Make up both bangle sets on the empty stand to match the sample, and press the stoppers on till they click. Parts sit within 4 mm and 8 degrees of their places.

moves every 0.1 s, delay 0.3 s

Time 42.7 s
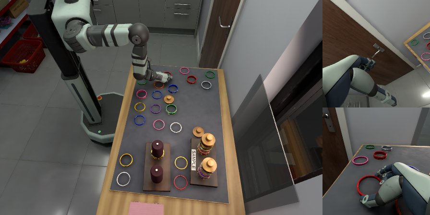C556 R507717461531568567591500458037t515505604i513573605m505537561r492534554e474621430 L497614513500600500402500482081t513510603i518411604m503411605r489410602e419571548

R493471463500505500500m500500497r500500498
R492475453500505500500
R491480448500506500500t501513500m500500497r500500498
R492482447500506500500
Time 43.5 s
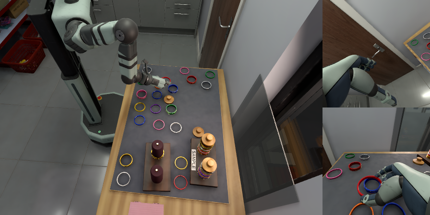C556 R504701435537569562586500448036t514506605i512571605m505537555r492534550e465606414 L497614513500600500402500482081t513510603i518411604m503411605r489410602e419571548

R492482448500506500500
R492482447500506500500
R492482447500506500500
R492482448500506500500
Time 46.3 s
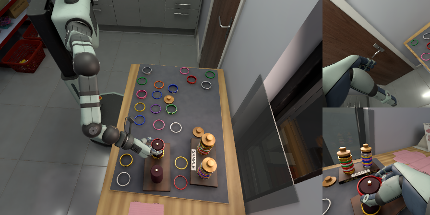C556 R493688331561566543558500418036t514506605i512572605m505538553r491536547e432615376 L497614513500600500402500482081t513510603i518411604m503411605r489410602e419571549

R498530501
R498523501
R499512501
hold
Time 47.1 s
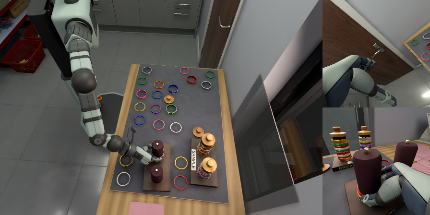C556 R493708331561566543558500418036t514506605i512572605m505538553r491536547e427630371 L497614513500600500402500482081t513510603i518411604m503411605r489410602e419571549

Rt500499500i500501500
R499500501
R498500501t500499500i500501500
R497498501
R492489499t500497500i500503500
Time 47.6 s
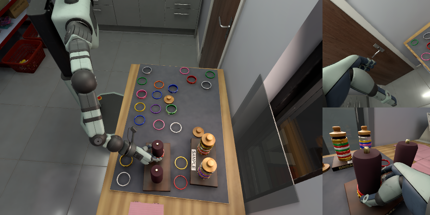C556 R493708331561566543558500418038t514505605i512573605m505538553r491536547e427630371 L498614513500600500402500482081t513510603i518411604m503411605r489410602e419571549

R485481498500501500500t499494500i500507500m500499503r500499502
R469483500500504500500t499491500i500510500m500499506r500498505
R453489502500507500500t499489499i500511499m500499506r500498505
R443496498500509500500t499493499m500500505r500499505
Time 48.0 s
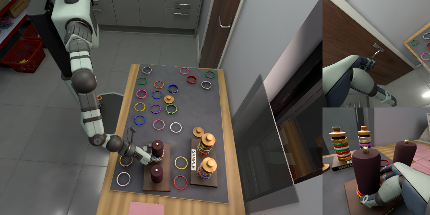C556 R492707331561566543558500418040t514503605i512574605m505538553r491536547e427630371 L498614513500600500402500482081t513510603i518411604m503411605r489410602e419571549

R444501492500509500500m500500504r500500504
R451508479500510501500r500500503
R460512466499510501500
R471514457499509501500r500500501
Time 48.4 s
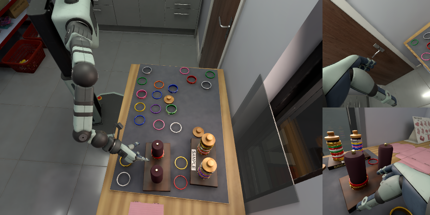C556 R475702330564567537550500413057t513492604i512587604m505536559r492534552e429623373 L498614513500600500402500482081t513510603i518411604m503411605r489410602e419571549

R480514454500509500500
R486511461500508500500
R490507473499506500500
R495503487
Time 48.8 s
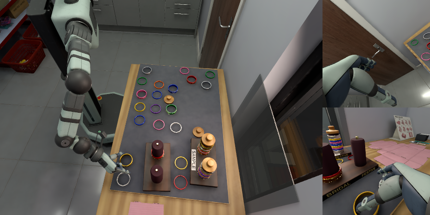C556 R458707316568568528538500407059t513491604i512588604m505536562r492534555e421631369 L497614513500600500402500482081t513510603i518411604m503411605r489410602e419571548

R498500496
hold
hold
R499512502t500504501i500498501
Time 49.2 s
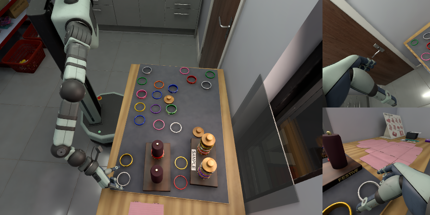C556 R454711303570568522530500405059t513491604i512588604m505536562r492534555e413640367 L497614513500600500402500482081t513510603i518411604m503411605r489410602e419571549

R499523503t500507501i500495501
R499518503t500510501i500492501
R499505502t500511500i500490500
Rt498512500i500490500
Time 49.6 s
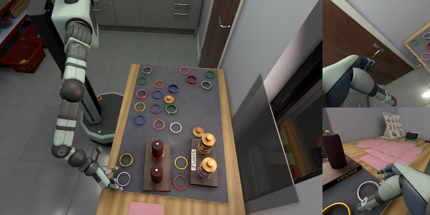C556 R455713303570568522530499405058t513492604i512587604m505536562r492534555e412642367 L498614513500600500402500482081t513510603i518411604m503411605r489410602e419571549

Rt498512500i500489500
Rt498504500i500495500
Rt498509500i500491500m500500498r500500498
R499501501t499513500i501488500m500500497
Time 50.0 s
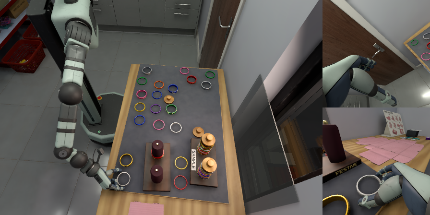C556 R454717304570568522530500405046t515499605i513578605m505536562r492534555e410645368 L497614513500600500402500482081t513510603i518411604m503411605r489410602e419571549

R499499501r500500497
R499489502t498513499i500488499m500500497
R501475502i500489499r500500498
R507461506t500511499m500500497r500500498
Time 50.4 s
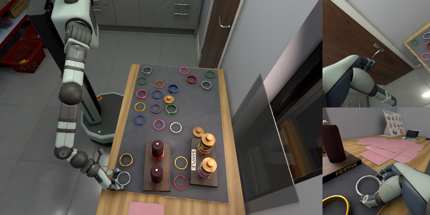C556 R454717304570568522530499405037t515505605i513572605m505537560r492534554e410646368 L497614513500600500402500482081t513510603i518411604m503411605r489410602e419571548

R513453512r500500498
R522453519
R529457523t501511500m500500498r500500498e535457516
R534463526
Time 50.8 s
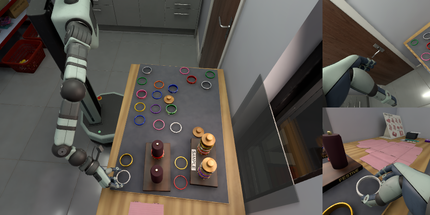C556 R456709304570568522530500405035t513506604i512571605m505537557r492534551e416637368 L498614513500600500402500482081t513510603i518411604m503411605r489410602e419571549

R535467527
R536468528m500501498r500501498
R538469529
R540476530
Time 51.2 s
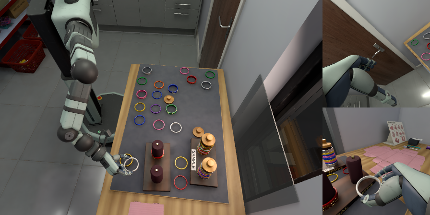C556 R466692312570568521530499404035t513506604i512571605m505537555r492534549e431618375 L498614513500600500402500482081t513510603i518411604m503411605r489410602e419571549

R539486530
R529499523t502512500r500501500
R517508514
R506507505
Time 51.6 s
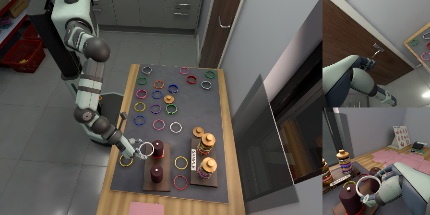C556 R484679325570568521530499404036t513506605i512571605m505538553r492535547e443605387 L498614513500600500402500482081t513510603i518411604m503411605r489410602e419571549

hold
R498499501
hold
R499500502
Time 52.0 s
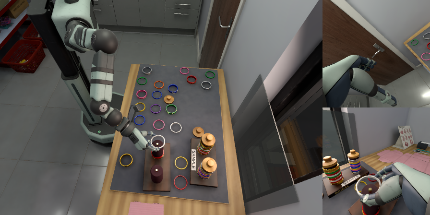C556 R493681332570568521530500405036t515506605i512571605m505538553r492536547e448603392 L498614513500600500402500482081t513510603i518411604m503411605r489410602e419571549

R499506500499500499500
R498512499499500497500
R498517499
R498518499
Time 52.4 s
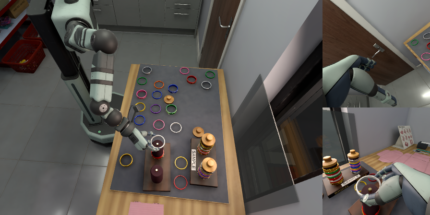C556 R493681332570568521530500405036t515506605i512571605m505538553r492536547e448603392 L497614513500600500402500482081t513510603i518411604m503411605r489410602e419571549

R498521500
R499525502
R500530502t499512499
R499532501
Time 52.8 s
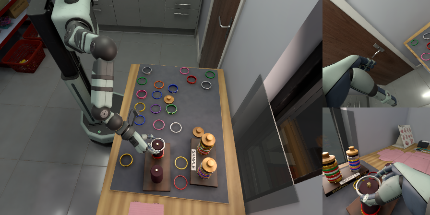C556 R493687331572567521530498405036t515506605i512571605m505538553r492536547e447608389 L497614513500600500402500482081t513510603i518411604m503411605r489410602e419571549

R499528500
R499522500
R499512501
hold
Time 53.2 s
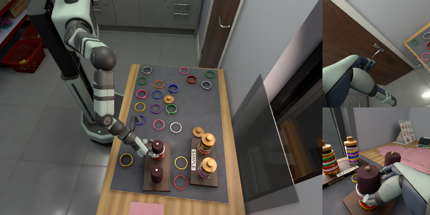C556 R493700331572567521530498405036t514506605i512571605m505538553r492536547e446616384 L498614513500600500402500482081t513510603i518411604m503411605r489410602e419571549

hold
hold
R499500501t501509500i501492500
Rt500503500i500497500
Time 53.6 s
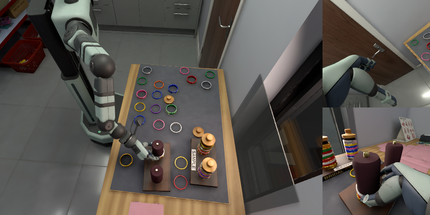C556 R493706331572566521530498405036t514506605i512571605m505538553r492536547e444621382 L497614513500600500402500482081t513510603i518411604m503411605r489410602e419571549

R499501501t500499500i500501500
hold
R498500501t499499500i500501500
R498498501
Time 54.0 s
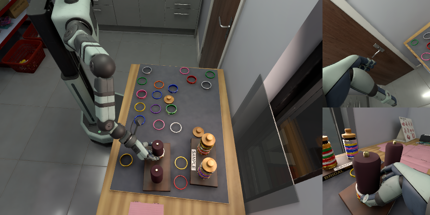C556 R493706331572567521530498405036t514506605i513571605m505538553r492536547e444621382 L497614513500600500402500482081t513510603i518411604m503411605r489410602e419571549

R498488500t500497500i500503500
R498475500t500494500i500507500m500499503r500499502
R496461501t499491500i500510500m500499506r500499504
R495452502500499500500t499490499i500511499m500499506r500498505
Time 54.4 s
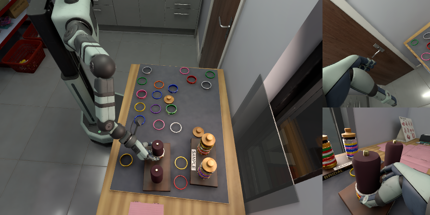C556 R492707331572567521530498405039t514504604i512573605m505538553r492536547e444621381 L498614513500600500402500482081t513510603i518411604m503411605r489410602e419571549

R498450510499497500500t499493499i500508499m500500505r500499505e509471521
R504454520500496500500m500500504r500500504
R513468533500496500500r500500503
R519480543500495500500
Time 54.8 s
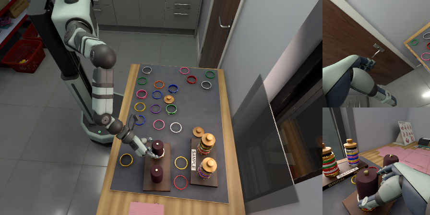C556 R492693331571567521530498405053t513495604i512583605m505536558r492534551e446611386 L498614513500600500402500482081t513510603i518411604m503411605r489410602e419571549

R522490549500494500500
R522494550500494500500
R522499550500494500500
R522503550500493500500e516496530
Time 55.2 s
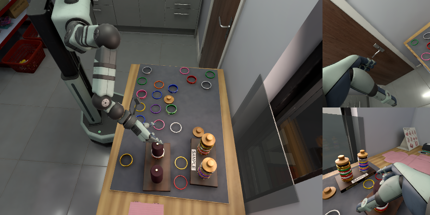C556 R496679344570567525536498407058t513491604i512588604m505536562r492534555e451600398 L497614513500600500402500482081t513510603i518411604m503411605r489410602e419571548

R522509549500493500500
R522513549500494501500
R521515548501494501500
R521516548500494500500
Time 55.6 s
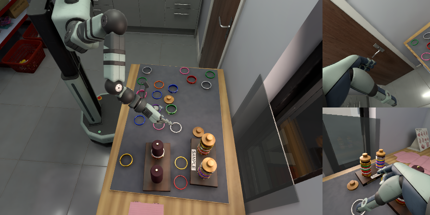C556 R506678365567567531544498410058t513491604i512588604m505536562r492534555e457596411 L497614513500600500402500482081t513510603i518411604m503411605r489410602e419571548

R521517547500494500500
R521517547500494500500e514511530
R521517548500494500500
R521517548500494500500
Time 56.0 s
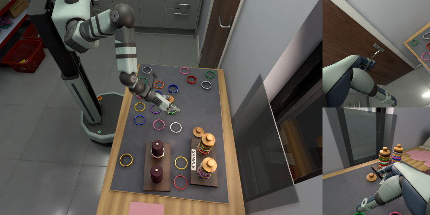C556 R514684383564568537551499414058t513491604i512588604m505536562r492534555e463597422 L498614513500600500402500482081t513510603i518411604m503411605r489410602e419571548

R522516547500494500500
R521517547500494500500
R521517547500494500500e507513526
R521517547500494501500e506514525
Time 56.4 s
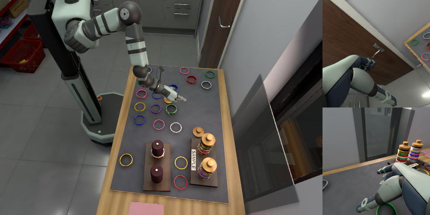C556 R523692403560568542558499419058t513491604i512588604m505536562r492534555e467601434 L498614513500600500402500482081t513510603i518411604m503411605r489410602e419571548

R521516547500495501500e505514522
R521516547500495500500e505516519
R521516547500494500500e505518518
R519516543500495500500e504519516
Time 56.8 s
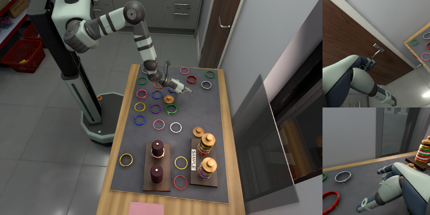C556 R532699423556568548565499424058t513491604i512588604m505536562r492534555e470606445 L497614513500600500402500482081t513510603i518411604m503411605r489410602e419571548

R515513535500496500500
R510508525500497500500
R505503512
hold
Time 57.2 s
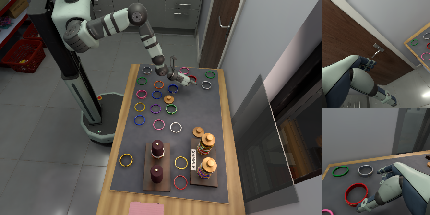C556 R542708445551568552572500430058t513491604i512588604m505536562r492534555e472613453 L498614513500600500402500482081t513510603i518411604m503411605r489410602e419571548

hold
hold
hold
hold
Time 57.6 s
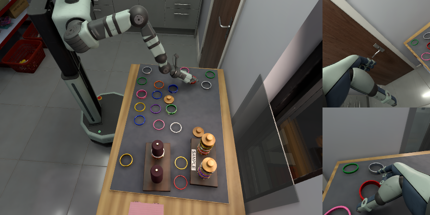C556 R545710452549568554574500432058t513491604i512588604m505536562r492534555e472616455 L497614513500600500402500482081t513510603i518411604m503411605r489410602e419571548

R499512500t500507501i500497501
R499524500t500510501i500493501
R498520500t500512501i500490501
Rt500512500i500490500
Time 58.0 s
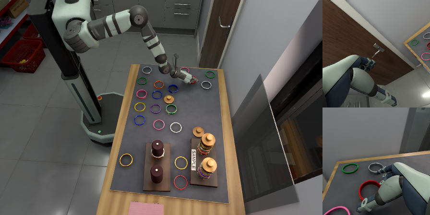C556 R545711451550568554574500432058t513491604i512587604m505536562r492534555e472616455 L497614513500600500402500482081t513510603i518411604m503411605r489410602e419571548

Rt500509500i500490500
Rt499503500i500496500
Ri501500500
Rt500506500i501496500
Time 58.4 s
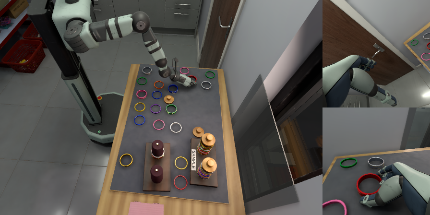C556 R545717451549568554574500432039t513505605i512576605m505536562r492534555e474622454 L498614513500600500402500482081t513510603i518411604m503411605r489410602e419571548

Rt501511499i501491500m500500498r500500498
R499497500t501513499i500489500m500500497
R498488499i500489500r500500497
R496478494500501500500t501512499i501488500m500500497
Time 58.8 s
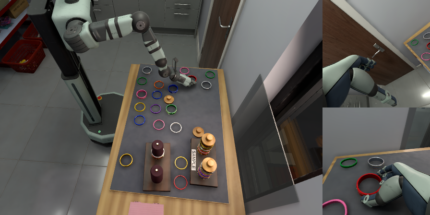C556 R545717451549568554574500432037t513506605i513574605m505536562r492534555e474622454 L497614513500600500402500482081t513510603i518411604m503411605r489410602e419571548

R490474480500502500500m500500497r500500498
R483475465500503500500r500500498e495478491
R478479455500503500500t500511499i500487500m500500497r500500498
R477483451500503500500
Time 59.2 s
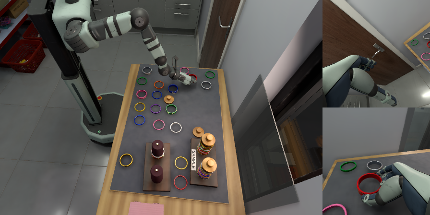C556 R545713450550568554573500432035t513508605i512574605m505536559r492534552e473618454 L498614513500600500402500482081t513510603i518411604m503411605r489410602e419571548

R477485450500504500500m500500498r500500498
R476485450500504500500
R476485450500503500500m500501498r500501498
R476485451500503500500
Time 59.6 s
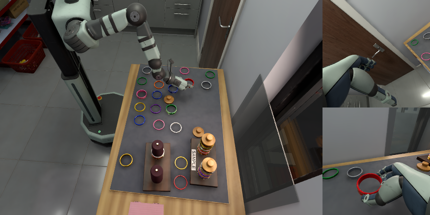C556 R536703430552568551570500428035t513508604i512574605m505536555r492534550e471610447 L497614513500600500402500482081t513510603i518411604m503411605r489410602e419571548

R476484450500503500500e497499472
R476485451500504500500
R476485451500504500500r500501499
R476485451500503500500
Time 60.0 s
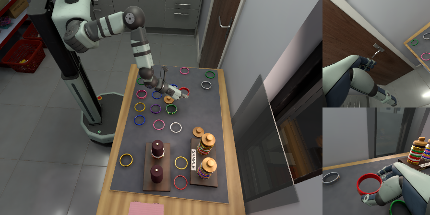C556 R527697408555568548566500425035t513508604i512573606m505537553r492535548e470607436 L498614513500600500402500482081t513510603i518411604m503411605r489410602e419571548

R476484450500503500500
R476485451500504499500
R476485451500504499500
R476484451500503500500
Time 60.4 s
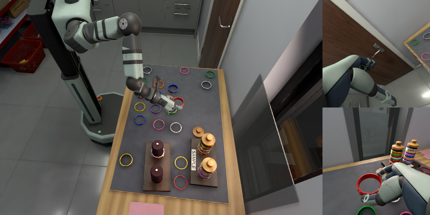C556 R517691387557569545562500421035t513508604i512573606m505537553r492536547e467606422 L498614513500600500402500482081t513510603i518411604m503411605r489410602e419571548

R476484451500503500500e485503472
R476484451500504500500
R476485452500504500500
R476485451500504499500
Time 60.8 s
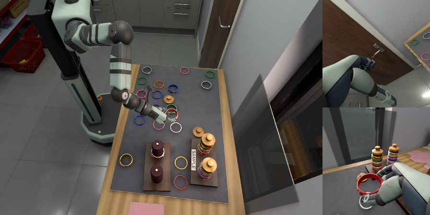C556 R508685365560568542558500418035t513508604i512573606m505537553r492536547e461605407 L497614513500600500402500482081t513510603i518411604m503411605r489410602e419571548

R476485451500504499500
R478487455500504500500
R484498468499503500500
R491509483499503500500
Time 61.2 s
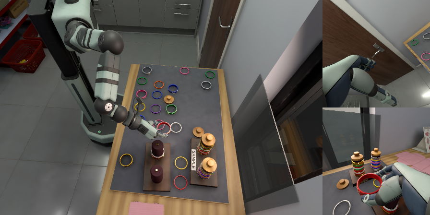C556 R499679344562568539553500415035t513508604i512573606m505537553r492536547e453606395 L498614513500600500402500482081t513510603i518411604m503411605r489410602e419571549

R496509494
hold
hold
hold
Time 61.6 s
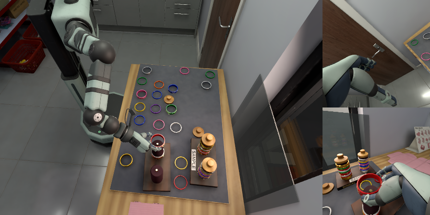C556 R493680332563568536549500413035t513508604i512573606m505537553r492536547e446610387 L497614513500600500402500482081t513510603i518411604m503411605r489410602e419571549

hold
hold
R499506501500500498500
R499513501500500497500
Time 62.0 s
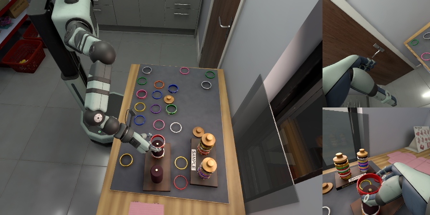C556 R493680331563569536549500413035t513508604i512573606m505537553r492536547e446611386 L498614513500600500402500482081t513510603i518411604m503411605r489410602e419571549

R498516501
R498517501500500499500
R499520501
R499522501
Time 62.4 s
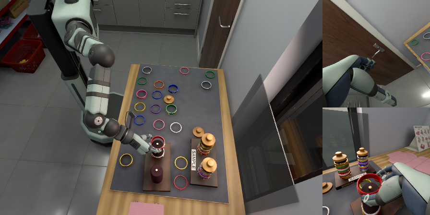C556 R493684331565567536549499413035t513508604i512573606m505537553r492536547e445613385 L498614513500600500402500482081t513510603i518411604m503411605r489410602e419571549

R499527501
R499529501
R499527500
R499521500
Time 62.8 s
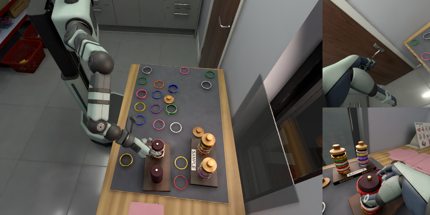C556 R493692331565567536549499413036t513507604i512573606m505537553r492536547e444618382 L497614513500600500402500482081t513510603i518411604m503411605r489410602e419571549

R499511501
Rt500513499i501490499r500501500
hold
hold
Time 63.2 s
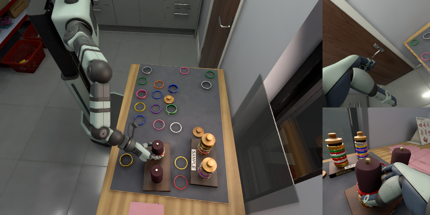C556 R493704331566566536549499413036t513507604i512573606m505537553r492536547e441625378 L497614513500600500402500482081t513510603i518411604m503411605r489410602e419571549

R499499501t500510500i501492500
R499500501t500503500i500497500
R499501501t500499500i500500501
Ri500501500
R498500501t500499500
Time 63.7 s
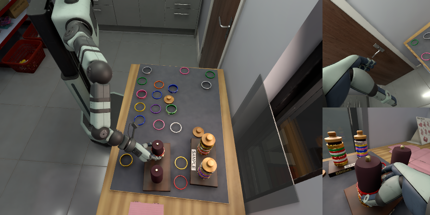C556 R493704331565567536549499413036t513507604i512573605m505537553r492537547e441626378 L498614513500600500402500482081t513510603i518411604m503411605r489410602e419571549

R498498501i500501500
R497488500t500497500i500503500
R498475500t500493500i500506500m500499503r500499502
R497461500t499490500i500509500m500499506r500498505
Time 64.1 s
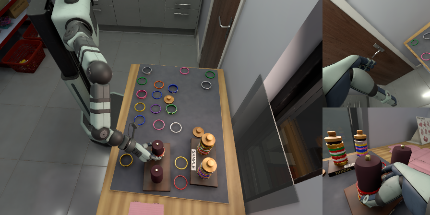C556 R493705331565567536549499413038t513505604i512575605m505537553r492537547e441626378 L497614513500600500402500482081t513510603i518411604m503411605r489410602e419571549

R496451502t499489499i500510499m500499506r500498506e510473513
R501451509m500500505r500498505e514472519
R508456519m500500504r500499504
R518471532
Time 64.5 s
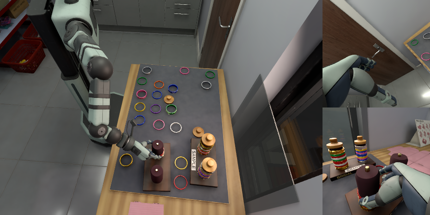C556 R493696331565567536549499413048t513499605i512581605m505536556r492535549e443620380 L498614513500600500402500482081t513510603i518411604m503411605r489410602e419571549

R525485542
R529493547
R529496548
R529499548
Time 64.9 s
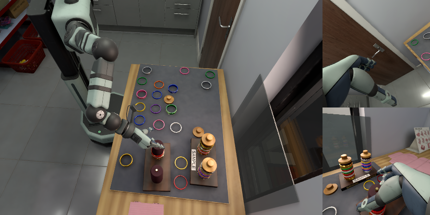C556 R496678338566567536549499413058t512492604i512587604m505536561r492534555e449608391 L497614513500600500402500482081t513510603i518411604m503411605r489410602e419571549

R528502547e521494541
R528505547e520498542
R528508546500499501500
R528510545
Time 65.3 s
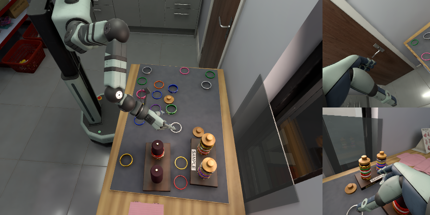C556 R509677358566567536549499413058t512492603i512587604m505536562r492534555e458601407 L498614513500600500402500482081t513510603i518411604m503411605r489410602e419571548

R528512545
R528514546
R527514545
R527514545e508510536
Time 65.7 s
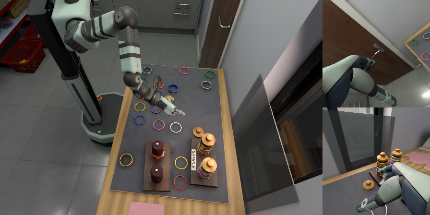C556 R521681377565567536550499413058t512492603i512587604m505536562r492534555e465600424 L498614513500600500402500482081t513510603i518411604m503411605r489410602e419571548

R528514544e506511535
R528514545e505513531
R528514545e504514527
R527515545e504516525
